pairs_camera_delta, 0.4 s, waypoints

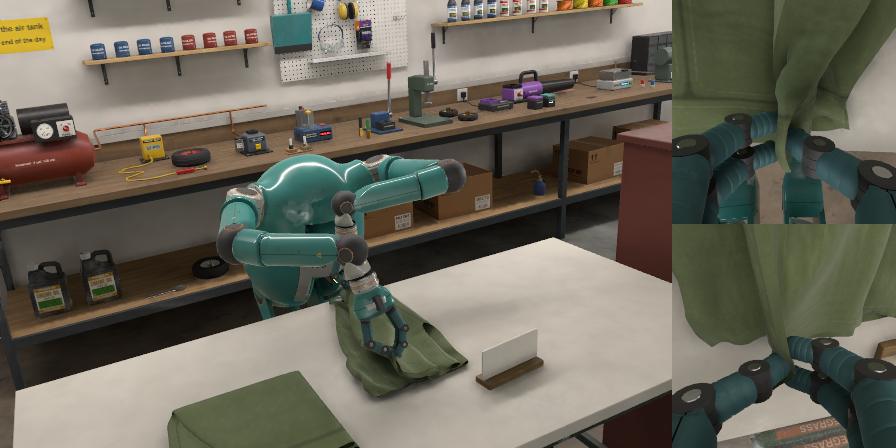R 121 272 1313, 38 92 9, 86 -39 32, 0, tips 0 -4 141, 12 7 145, -12 6 144. L 36 169 1713, 5 94 32, -90 19 -40, 0, tips 0 8 142, 12 -10 145, -12 -9 145. Base. Camera 781, -8 -94 -33

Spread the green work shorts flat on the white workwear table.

R: position x=-29 y=+45 z=-5 rotation rx=+5.1 ry=+2.6 rz=-1.6 thumb thumb_x=+0 thumb_y=+20 thumb_z=-12 index index_x=+0 index_y=-19 index_z=-9 middle middle_x=+0 middle_y=-17 middle_z=-9 | L: position x=-14 y=+21 z=-1 rotation rx=+1.5 ry=+1.1 rz=-3.8 grip=-1 thumb thumb_x=+0 thumb_y=-22 thumb_z=-13 index index_x=+0 index_y=+20 index_z=-9 middle middle_x=+0 middle_y=+20 middle_z=-10 | base forward=+0 left=+0 turn_left=+0.0
